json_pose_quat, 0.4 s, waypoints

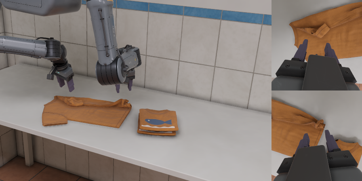R 382 -110 926, 29 23 -93, 81 -58 11, 50. L 215 115 926, 35 14 -92, 3 -99 -13, 54. Base. Camera -864 -1082 1552, 75 54 -37, 60 -80 4
{"right": {"position": [0.382, -0.110, 0.926], "rotation": [0.035, -0.868, -0.459, -0.186], "gripper": 0.050}, "left": {"position": [0.215, 0.115, 0.926], "rotation": [0.069, -0.981, -0.005, -0.181], "gripper": 0.054}, "base": [0.000, 0.000, 0.000]}

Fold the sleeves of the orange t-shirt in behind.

{"right": {"position": [0.404, -0.107, 0.917], "rotation": [0.024, -0.780, -0.613, -0.124]}, "left": {"position": [0.233, 0.130, 0.918], "rotation": [0.047, -0.970, 0.208, -0.121]}}
